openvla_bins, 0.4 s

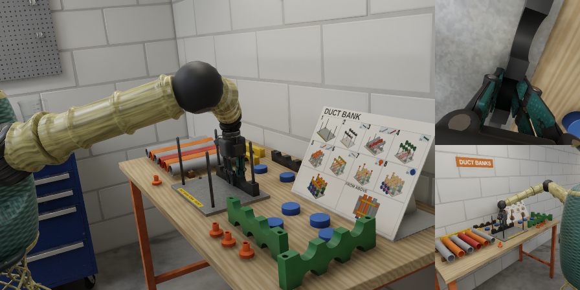R 64 117 1458, 10 96 25, 90 -20 39, 24. Base. Camera 526, -10 -96 -25

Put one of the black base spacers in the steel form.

128 129 129 128 128 128 105 128 128 128
